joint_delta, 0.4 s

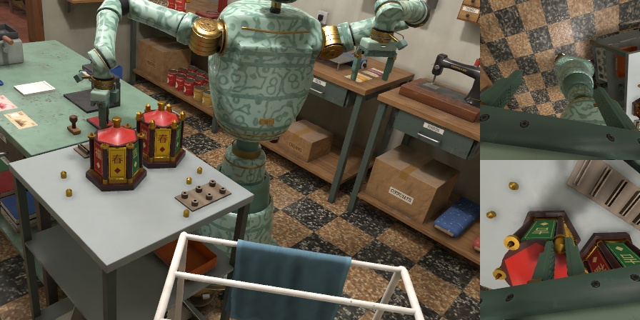R joints 71 125 -89 117 116 -78 -56, 173 -583 172, 1 0 -100, -94 35 -1, 16. L joints 147 54 -114 120 162 -114 99, 353 239 409, 0 0 -100, 0 -100 0, 110. Torso joints 369. Base. Camera 1551 -660 852, -80 33 -50, 31 94 13

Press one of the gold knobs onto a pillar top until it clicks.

R499499500499500500500516 B500500500
